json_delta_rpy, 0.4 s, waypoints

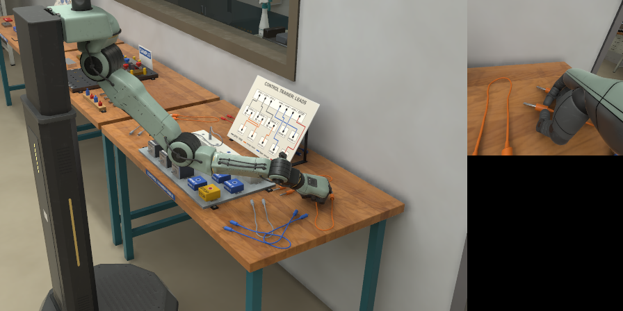R 691 -438 6, 35 38 -85, 82 -57 9, 1, tips 22 41 128, 24 68 131, 8 54 77, -13 50 69. Base. Camera -532 -1848 1078, 47 76 -44, 85 -52 1

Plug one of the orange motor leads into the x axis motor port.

{"arm": {"position": {"x": -0.1, "y": -1.2, "z": 18.1}, "grip": 0.00, "thumb": {"thumb_x": 1.2, "thumb_y": 5.0, "thumb_z": -2.1}, "index": {"index_x": 1.1, "index_y": -5.1, "index_z": -2.0}, "middle": {"middle_x": 0.0, "middle_y": 0.0, "middle_z": -0.1}, "ring": {"ring_x": 0.0, "ring_y": 1.5, "ring_z": -1.2}}}
